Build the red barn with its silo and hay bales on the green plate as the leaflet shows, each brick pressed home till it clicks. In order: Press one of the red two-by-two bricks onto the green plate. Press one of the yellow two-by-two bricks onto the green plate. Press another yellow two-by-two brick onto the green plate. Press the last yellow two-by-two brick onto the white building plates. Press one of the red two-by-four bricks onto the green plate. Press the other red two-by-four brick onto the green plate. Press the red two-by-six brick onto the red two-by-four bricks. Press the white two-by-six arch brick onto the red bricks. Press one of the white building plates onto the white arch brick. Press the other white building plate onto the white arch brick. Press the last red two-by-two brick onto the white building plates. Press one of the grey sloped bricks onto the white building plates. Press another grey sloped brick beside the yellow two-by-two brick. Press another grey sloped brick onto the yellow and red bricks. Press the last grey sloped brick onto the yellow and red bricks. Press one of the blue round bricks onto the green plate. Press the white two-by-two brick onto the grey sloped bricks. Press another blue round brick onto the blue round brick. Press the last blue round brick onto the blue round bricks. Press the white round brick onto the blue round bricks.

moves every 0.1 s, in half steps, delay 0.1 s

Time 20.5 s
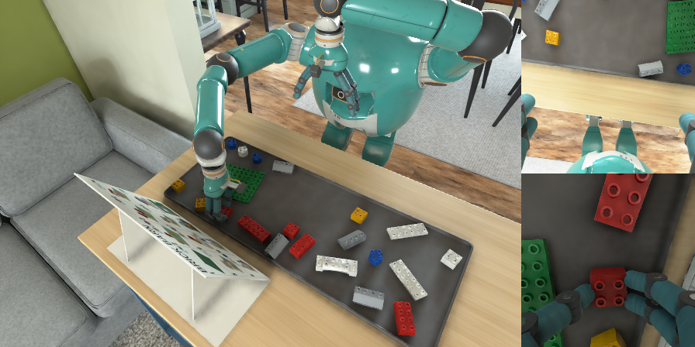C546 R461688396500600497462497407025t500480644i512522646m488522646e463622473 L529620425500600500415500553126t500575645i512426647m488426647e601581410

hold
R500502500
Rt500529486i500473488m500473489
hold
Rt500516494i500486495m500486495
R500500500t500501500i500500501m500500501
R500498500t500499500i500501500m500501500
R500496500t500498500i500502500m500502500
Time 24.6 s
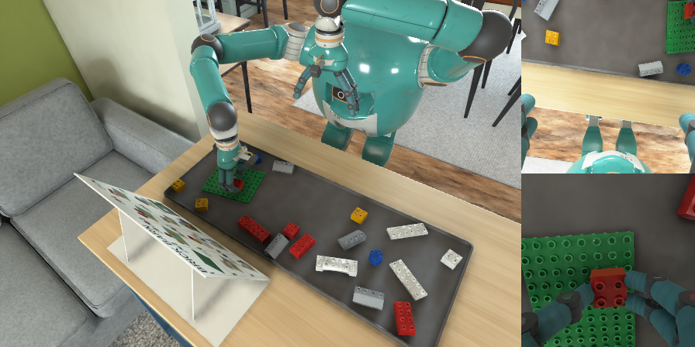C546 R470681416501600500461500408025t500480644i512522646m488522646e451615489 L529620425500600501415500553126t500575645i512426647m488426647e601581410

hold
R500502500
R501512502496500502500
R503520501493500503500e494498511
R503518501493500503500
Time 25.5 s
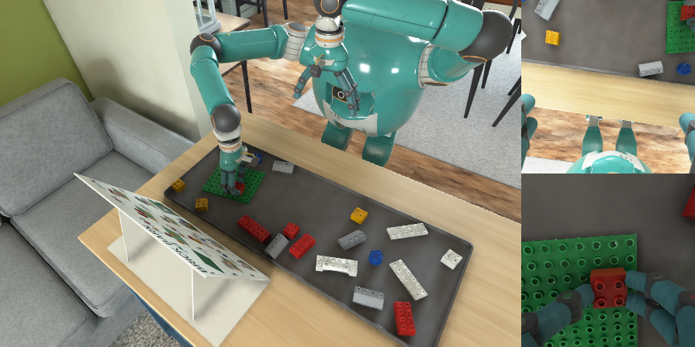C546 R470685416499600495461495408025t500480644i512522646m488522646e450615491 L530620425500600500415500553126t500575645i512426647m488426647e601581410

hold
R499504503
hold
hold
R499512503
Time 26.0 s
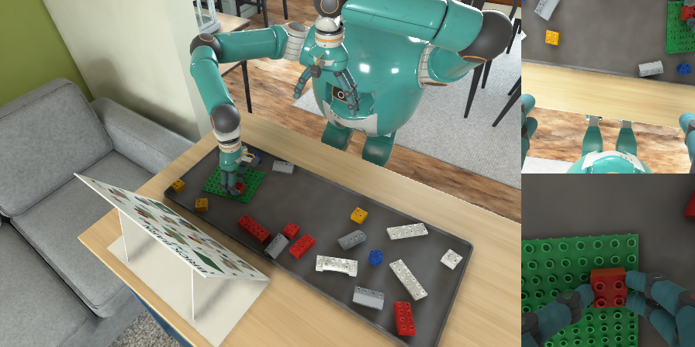C546 R470685417500600496462496408025t500480644i512522646m488522646e450615491 L529620425500600501415500553126t500575645i512426647m488426647e601581410

R499520503t500530486i500473489m500473489
R499526503
R499530503
R499530503t500531484i500474490m500475490
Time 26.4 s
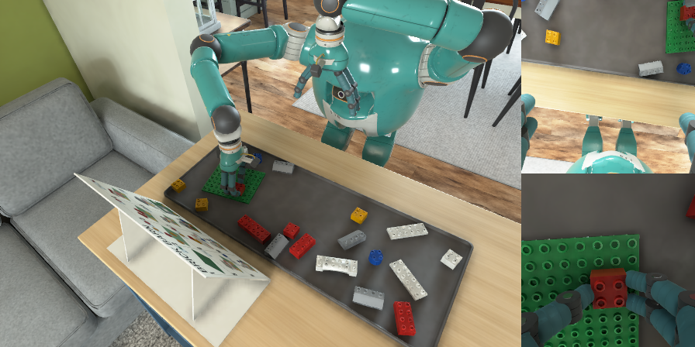C546 R470686416499600495462495408025t500480644i512522646m488522646e450616491 L530620425500600500415500553126t500575645i512426647m488426647e601581410

R499530503
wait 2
R498522501
R499512503
R499512503
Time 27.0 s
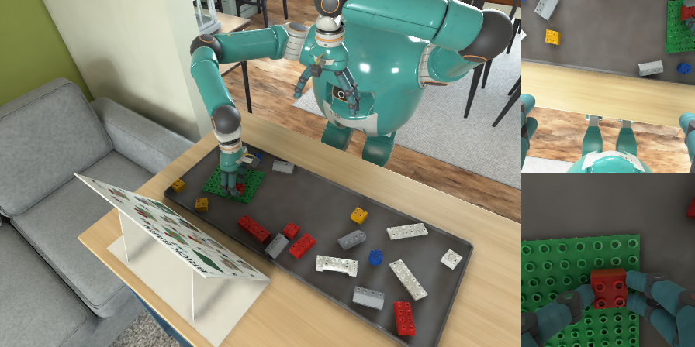C546 R470686417499600495462495408025t500480644i512522646m488522646e450616491 L530620425500600500415500553126t500575645i512426647m488426647e601581410

hold
hold
hold
R498506501t500523489i500480493m500480493 L507530486500502500500t500496500i500504500m500504500
R498502501t500508497i500493498m500493498 L519558468500504500500t500488500i500512500m500512500
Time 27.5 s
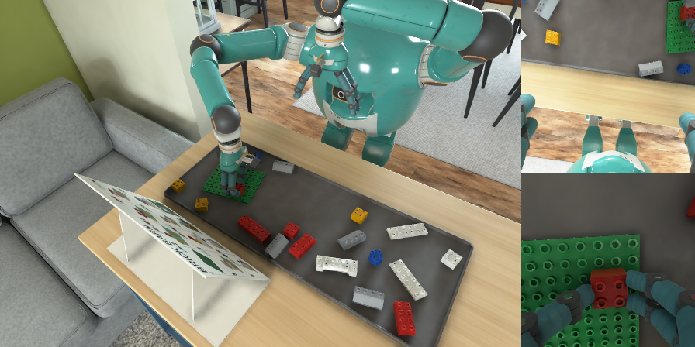C546 R470686417499600495462495408025t500480644i512522646m488522646e450616491 L530620425500600500415500553126t500575645i512426647m488426647e601581410

R498500501t500499500i500501500m500501500 L538570441500506500500t500488500i500512500m500512500
R498494501t500498500i500502500m500502500 L554568420500510500500t500490500i500511500m500511500
R496472500500498500500t500498500i500503500m500503500 L564568403500512500500t500493500i500511500m500511500
R484454493500492500500t500497500i500504500m500504500 L570568396499512498500t500494500i500511500m500511500e576544473
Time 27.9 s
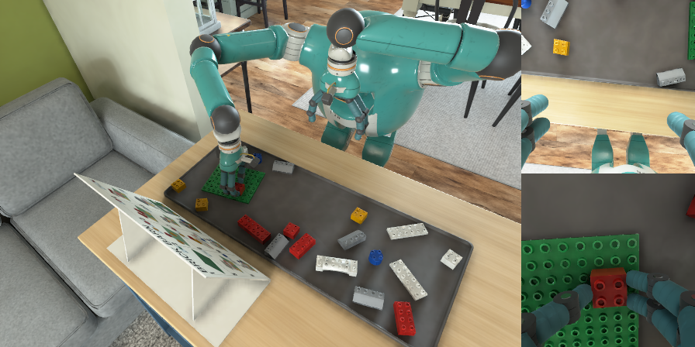C546 R470685417500600496462496408029t500478644i512524647m488524646e450616491 L537634414500600500418500557107t500563646i512439647m488439647e610589403

R457462479503480501500t500489501i500510500m500510500 L566568404499512498500t500494500i500511500m500511500
R430482466504466500500t500489501m500508500e516504472 L555568419500510500500t500494500i500511500m500511500
R414496460504460500500i500506500e521514461 L537564444500506500500t500493500i500511500m500511500
R408498455503458501500t500496500e528524452 L520560470t500492500i500511500m500511500
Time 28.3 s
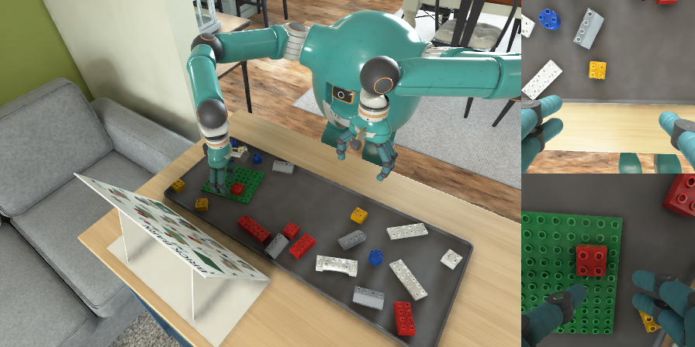C546 R461678413500600497476497403045t500469645i512532647m488532646e452615489 L550648393500600501423500564087t500555646i512452647m488452647e625599397

R422504463503464501500m500501500e533522450 L508560488497502499500t500491500i500512500m500512500
R444512475503474501500e528522458 L502564495t500491500i500512500m500512500
R470508484501484502500 L500564500t500491500i500505500m500505500
R487506495 L501568502t500492500i500505500m500505500
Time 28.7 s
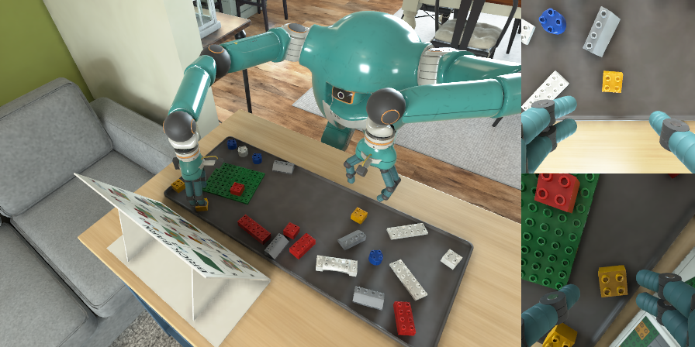C546 R444680404501600500502500400051t500465645i512534647m488534646e459621477 L553664388500600500424500565061t500544646i512467647m488467647e628605395

L500568500t500489500
L500568500t500496499i500505499m500505499
L500550500t500485497i500513497m500513497
L500522500t500497499i500502499m500502499
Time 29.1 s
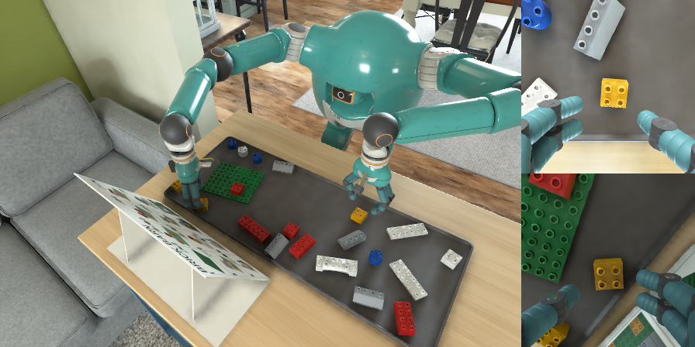C546 R443680404500600500504500400051t500465645i512534647m488534646e459621477 L553677389500600500424500565048t500535646i512470647m488470647e628610393

Lt500487497i500506498m500507498
Lt500503501i500493501m500493501
Ri500499500
R502512499500498500500t500505500i500495500m500495500
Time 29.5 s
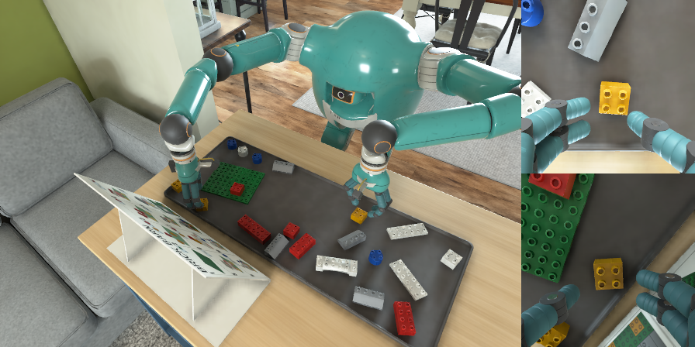C546 R443680404500600500504500400051t500465645i512534647m488534646e459621477 L553679389500600500424500565033t500526644i512476645m488476645e627611393

R504528498 Lm500497501
R502534499501498502500i500495500
R500530500t500505500i500495500m500495500
R500520500t500505500i500495500m500495500
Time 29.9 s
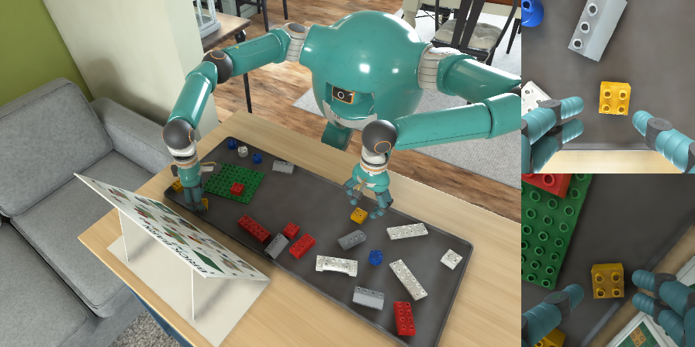C546 R444684404500600500505500400043t500469645i512529647m488530646e459623477 L553679389500600500424500565044t500531645i512470646m488470647e628611393

R502510499i500495500
R500504500t500504500i500495500m500496500
R500502500t500504500i500495500m500496500
Rt500504500i500495500m500496500
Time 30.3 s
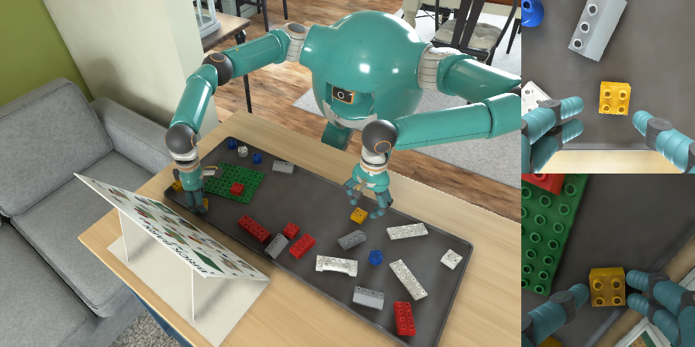C546 R444687404499600500505500400033t500474645i512524647m488525646e459624477 L553679389500600500424500565045t500531645i512470646m488470647e628611393

Rt500499500i500499500m500496500
Rt500501500i500499500m500500501
Rt500514495i500489496m500491497
Rt500527489i500480492m500482493
R500494500t500533483i500473488m500475489
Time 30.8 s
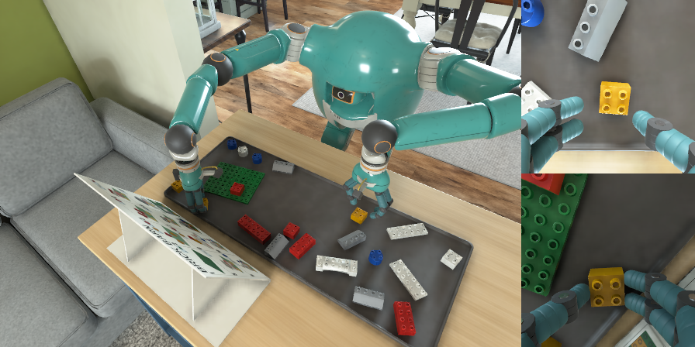C546 R444687404500600500505500400028t500476645i512521647m488522647e459624477 L553679389500600500424500565045t500531645i512470646m488470647e628611393

R500486500t500531484i500474489
R501470502500498500500t500531484i500473489m500475490
R502454504
R507458517500486500500
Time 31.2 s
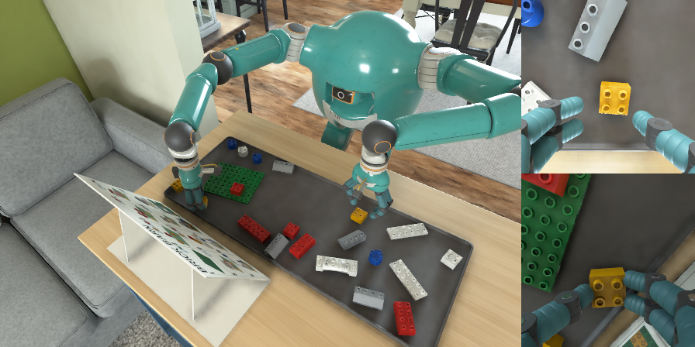C546 R444684404500600500506500400025t500479644i512521646m488521646e459623477 L553679388500600500424500565045t500531645i512470646m488470647e628611393

R514476535500470500500
R522492560500450500500e453476569
R532496582500432500500e447474587
R538498597502420499500e449484597
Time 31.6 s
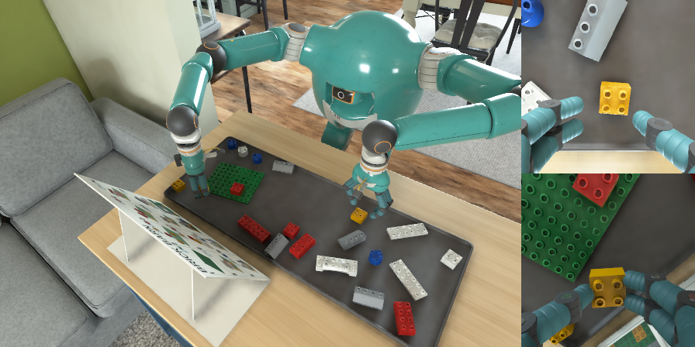C546 R448678413499600500534500406025t500479644i512521646m488521646e450616492 L553679388500600500424500565045t500531645i512470646m488470647e627611393

R542500602502414499500e457490595 Le498496501
R539502596502418499500e467492587
R535506585502426499500e476494574
R526514563504444498500
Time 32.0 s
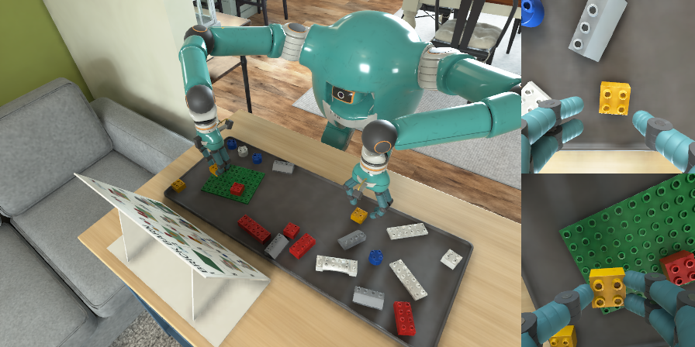C546 R456677435499600499581501442025t500479644i512521646m488521646e442614511 L553679389500600500424500565045t500531645i512470646m488470647e627611393

R516522539502466499500
R509522518502484499500
hold
hold
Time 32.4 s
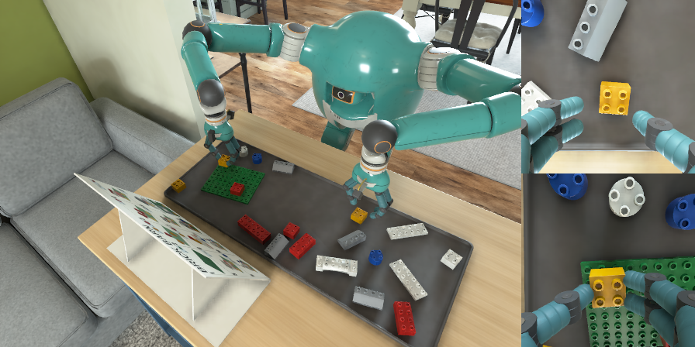C546 R459681442499600500592501461025t500479644i512521646m488521646e441615515 L553679389500600500424500565045t500531645i512470646m488470647e627611393

hold
R500502500499500498500 L498500501
R498508501498502496500 L491504499500502500500
R497516499498504494500 L484508498500506500500
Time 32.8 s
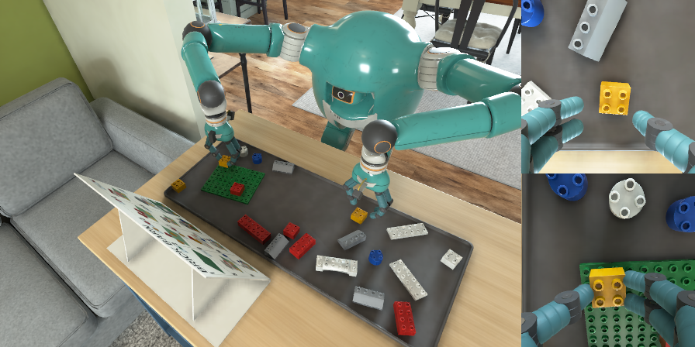C546 R459681442500600500592500462025t500479644i512521646m488521646e441615515 L553679389500600500424500565045t500531645i512470646m488470647e627611393

R497516499498502494500 L486514497
R500512500 L495518498
L500522500
R502504499 L501522502
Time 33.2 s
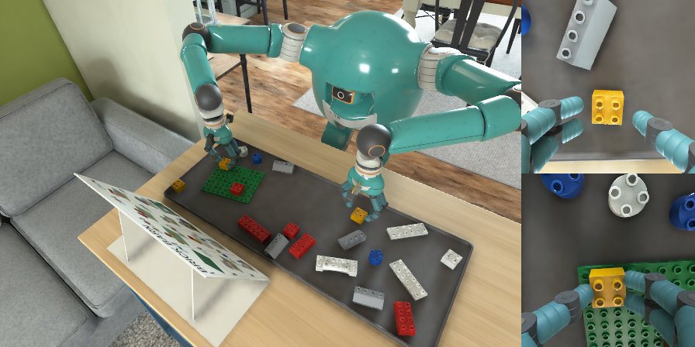C546 R459684442503600499592497460025t500479644i512521646m488521646e440617516 L550682388500600500426500567045t500531645i512470646m488470647e625612393

R500504500 L500514500
hold
hold
L500500500
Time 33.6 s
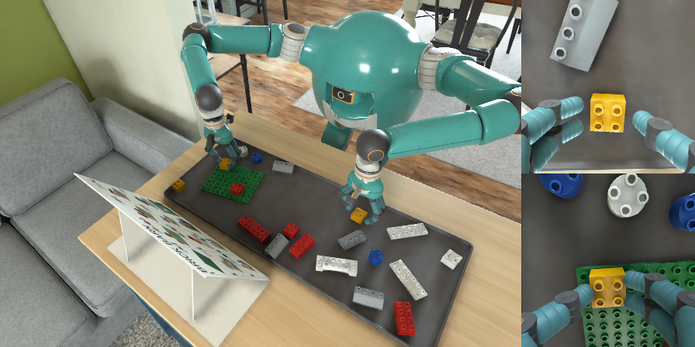C546 R459684442503600498592497461025t500479644i512521646m488521646e440617516 L551685388500600500426500567045t500531645i512470646m488470647e625613392

R500504500 Lt500496500i500503500m500504500
R500510500 L500502500t500495500i500504500m500505500
R500518500 L500504500m500505500
R500524500t500530486m500474489 L500504500t500495500i500504500m500505500
R500528500 L499504498t500495500i500504500m500505500
R500528500t500531485i500474489m500475490 Li500504500m500505500
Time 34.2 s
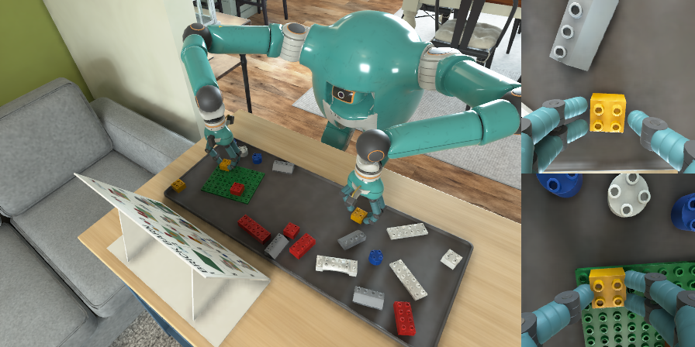C546 R459686442503600498592497461025t500479644i512521646m488521646e440618516 L551686389500600500426500567033t500525645i512474646m488476647e624614392

R498530501 L499502498502500499500t500496500i500504500m500505500
Lt500501500i500504501m500501500
R500528500 Lt500495498i500503499m500505498
R500520500 Lt500482493i500512496m500514495
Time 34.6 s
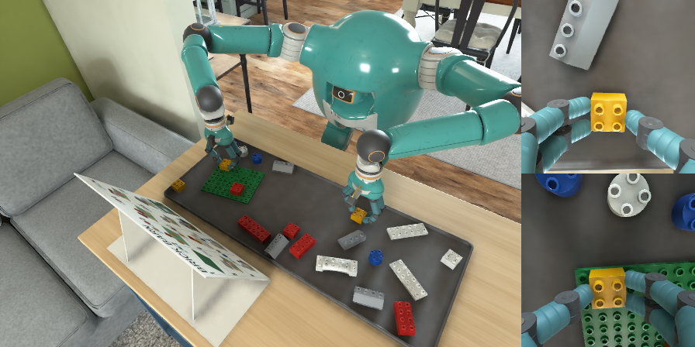C546 R459686442503600497592496461025t500479644i512521646m488521646e440618516 L551686389500600500426500567029t500524646i512477647m488478647e625614392

R500512500 Lt500470486i500521492m500523491
R500510500 Lt500467483i500523490m500526489
Lt500468484i500524490
hold
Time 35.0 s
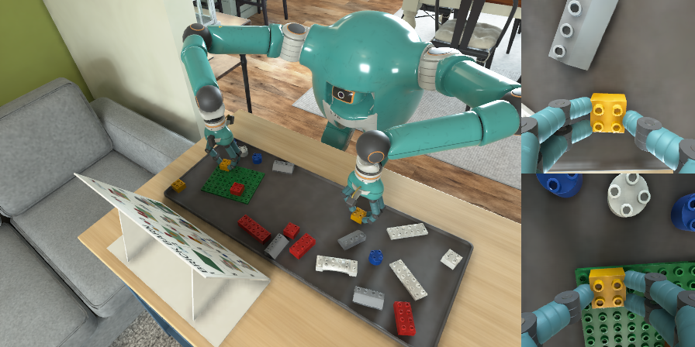C546 R459686442503600498592497461025t500479644i512521646m488521646e440618516 L551686389500600500426500567025t500521644i512478646m488479646e625614392

R500510500500500500500
hold
Rt500524489i500480493m500481493 L497500499
R500506500t500508497i500493498m500493498 L497492499
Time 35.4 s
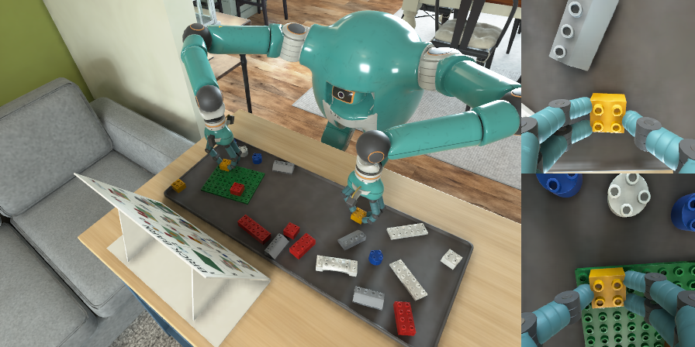C546 R459685442503600498592497461025t500479644i512521646m488521646e440618516 L551686388500600500426500567025t500521644i512478646m488479646e625614392

R500502500t500499500i500501500m500501500 L498482501
R500498500t500498500i500502500m500502500 L494466502
R498494501t500497500i500503500m500503500 L486458508500498500500e492476506
R495474498500502500500t500497500i500504500m500504500 L462466524500494500500
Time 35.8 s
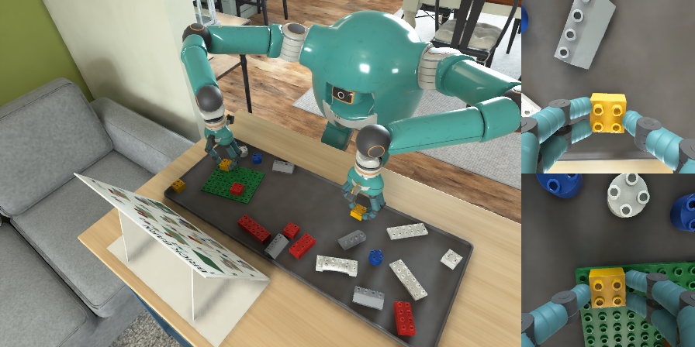C546 R459685442503600498592497461031t500476644i512523646m488524646e440618516 L549679389500600500426500567025t500521644i512478646m488479646e624611393

R486456493500504500500t500493500i500507500m500506500 L438480538500492500500
R465460482500510500500t500495501 L414486553500490500500
R437474467501518502500t500496501i500504500e506490478 L397486564498486501500e393486514
R408480455501524502500m500502500e510496461 L388488570497486499500e384486522
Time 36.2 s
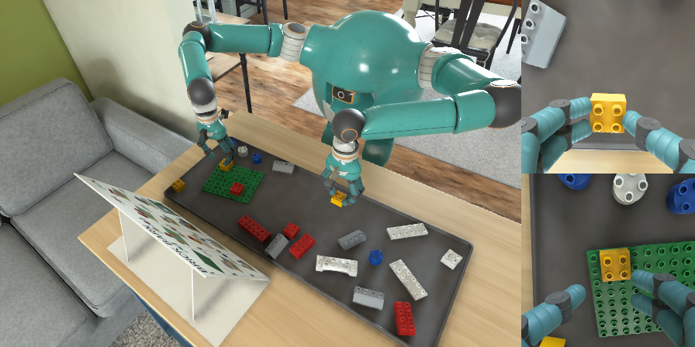C546 R454678439502600498589497455042t500470645i512529646m488529646e441616515 L535676398500600500421500562025t500521644i512478646m488479646e613609393

R390482448501528502500e515504446 L387490568500486500500e382494529
R389484446502530504500e520508433 L387494568500484500500e388500537
R400488450502528504500e526510427 L390498569498484501500e385504547
R427498463502520504500 L390500569498486501500e388504559
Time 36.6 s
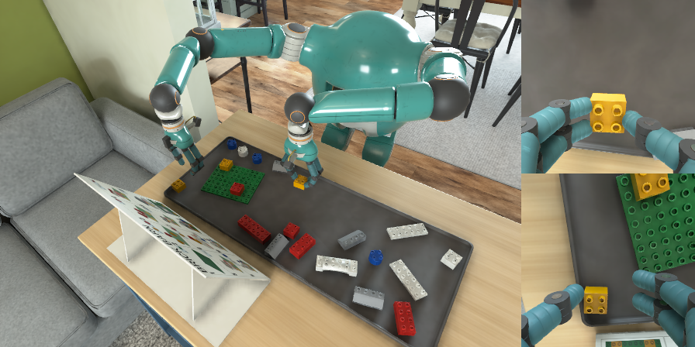C546 R431674428501600499578499438044t500469645i512530646m488530646e444616504 L511674414502600500415502552025t500521644i512478646m488479646e587607400

R454510478501512502500 L390504569500486500500
R478510489 L397512566500486500500
L410516559498488501500
R500500500 L435520542498492501500
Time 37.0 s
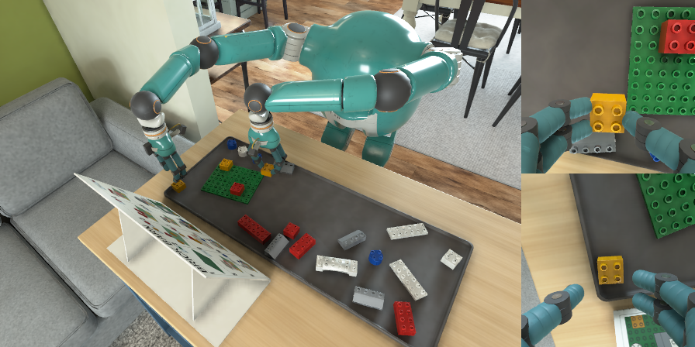C546 R422675424501600500573500432044t500469645i512530646m488530646e448619494 L489676428503600500410503543025t500521644i512478646m488479646e563610414

L459522526499496503500
L480516510501498502500
hold
hold
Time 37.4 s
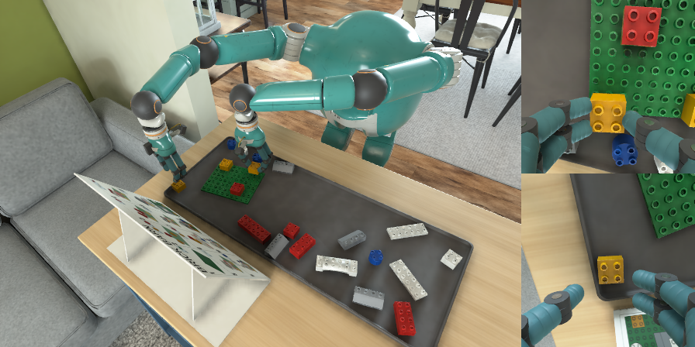C546 R422675424500600500573500432044t500469645i512530646m488530646e448619494 L481679434503600499408503540025t500521644i512478646m488479646e554615424

hold
L494506502498504501500
L487514505500506500500
L490518506
